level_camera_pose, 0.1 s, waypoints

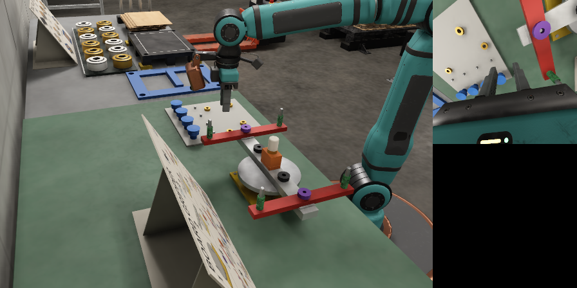R 46 497 988, 0 100 -1, 14 -1 -99, 32. Base. Camera 632, 2 54 84, 100 -4 0
R511624497500600499514499401032 B500500500

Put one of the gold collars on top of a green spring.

R517639510500600500513500401035
